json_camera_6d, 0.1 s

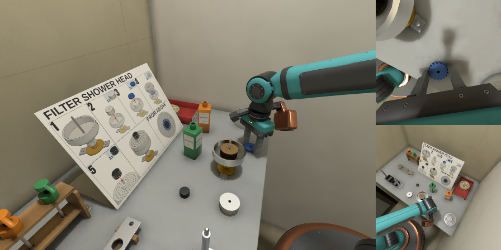R 231 75 671, 1 84 55, -40 -50 77, 46. Camera 458, -1 -83 -56
{"arm": {"position": [0.231, 0.075, 0.671], "rotation": [-0.915, 0.231, -0.330, -0.403, -0.499, 0.767], "gripper": 0.046}}

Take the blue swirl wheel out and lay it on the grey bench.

{"arm": {"position": [0.231, 0.079, 0.674], "rotation": [-0.915, 0.231, -0.329, -0.402, -0.502, 0.766], "gripper": 0.040}}
